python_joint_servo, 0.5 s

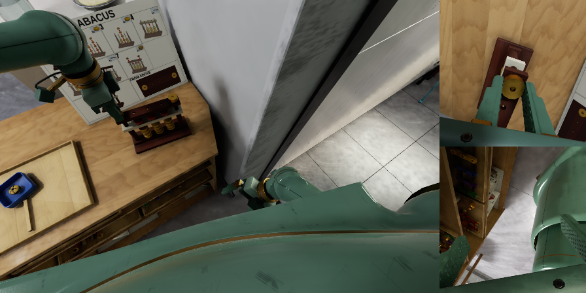R joints -15 29 -27 115 60 -69 85, 238 -107 677, 9 56 -82, -63 -61 -48, 110. L joints 100 37 -104 96 118 -92 11, 509 180 916, 0 0 -100, 97 26 0, 24. Torso joints 309. Camera 138 -15 1324, 44 -11 -89, -25 -97 0
right.servo_j([-0.256, 0.500, -0.474, 2.011, 1.051, -1.211, 1.478])
right.gripper.move(0.110)
left.servo_j([1.748, 0.638, -1.820, 1.671, 2.051, -1.598, 0.193])
left.gripper.move(0.024)
torso.move(0.309)

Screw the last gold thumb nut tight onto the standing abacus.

right.servo_j([-0.257, 0.501, -0.473, 2.014, 1.052, -1.212, 1.480])
left.servo_j([1.642, 0.655, -1.669, 1.680, 2.017, -1.719, -0.884])
left.gripper.move(0.000)
torso.move(0.308)
